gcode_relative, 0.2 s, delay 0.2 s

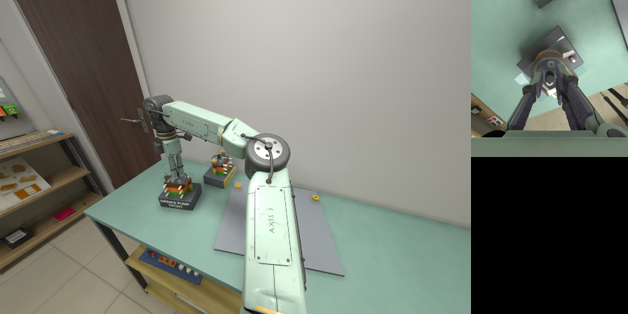R 611 432 949, 0 0 -100, -46 -89 0, 22. Base. Camera 240 34 1314, 79 32 -52, 37 -93 0

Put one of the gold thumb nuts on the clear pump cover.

G91 G1 X15.1 Y-38.0 Z2.1 A0.0 B-0.1 C10.1 S35.8
